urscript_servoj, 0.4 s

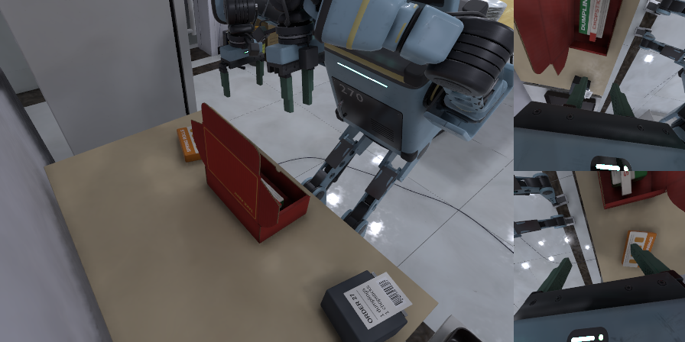R joints 149 55 -98 121 -66 90 -24, 415 -221 228, -1 9 -100, 100 -1 -1, 108. L joints 155 10 -95 79 117 -111 -23, 480 58 339, 0 25 -97, -100 2 0, 42. Torso joints 351. Base. Camera 906 440 684, -46 -55 -70, -79 62 3
servoj([2.6028, 0.9560, -1.7147, 2.1103, -1.1541, 1.5716, -0.4140]) # right
rq_move(5) # right
servoj([2.7022, 0.1795, -1.6566, 1.3860, 2.0427, -1.9321, -0.3966]) # left
rq_move(157) # left
set_torso([0.351])
set_base([0.000, 0.000, 0.0000])

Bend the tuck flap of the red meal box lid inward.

servoj([2.5637, 0.2519, -1.5491, 1.2783, 2.0496, -1.6374, -0.4879]) # left
